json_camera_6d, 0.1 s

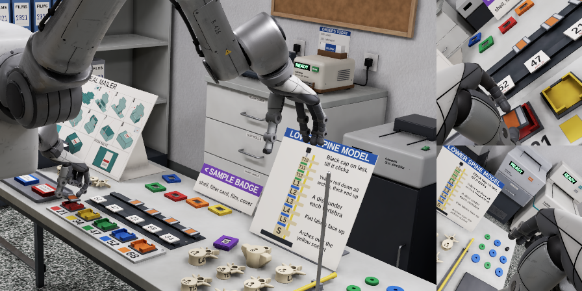R 134 -7 1365, -5 96 29, 77 -15 63, 104, tips 9 -10 133, 25 112 135, 7 113 135, -11 113 131. L -415 145 2014, -13 96 26, -74 8 -67, 14, tips 16 -30 122, 18 -72 124, 7 -49 68, -11 -47 60. Base. Camera 782, 5 -96 -29
{"right": {"position": [0.134, -0.007, 1.365], "rotation": [-0.641, -0.253, 0.724, 0.766, -0.148, 0.626], "gripper": 0.104, "thumb": [0.009, -0.010, 0.133], "index": [0.025, 0.112, 0.135], "middle": [0.007, 0.113, 0.135], "ring": [-0.011, 0.113, 0.131]}, "left": {"position": [-0.415, 0.145, 2.014], "rotation": [0.663, 0.275, -0.696, -0.738, 0.083, -0.670], "gripper": 0.014, "thumb": [0.016, -0.030, 0.122], "index": [0.018, -0.072, 0.124], "middle": [0.007, -0.049, 0.068], "ring": [-0.011, -0.047, 0.060]}, "base": [0.000, 0.000, 0.000]}

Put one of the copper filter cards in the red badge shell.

{"right": {"position": [0.134, -0.008, 1.365], "rotation": [-0.641, -0.254, 0.724, 0.766, -0.148, 0.626], "gripper": 0.104, "thumb": [0.009, -0.010, 0.133], "index": [0.025, 0.112, 0.135], "middle": [0.007, 0.113, 0.135], "ring": [-0.011, 0.113, 0.131]}, "left": {"position": [-0.415, 0.146, 2.014], "rotation": [0.667, 0.264, -0.697, -0.736, 0.088, -0.671], "gripper": 0.000, "thumb": [0.016, -0.039, 0.120], "index": [0.019, -0.063, 0.121], "middle": [0.007, -0.048, 0.069], "ring": [-0.011, -0.046, 0.060]}, "base": [0.000, 0.000, 0.000]}
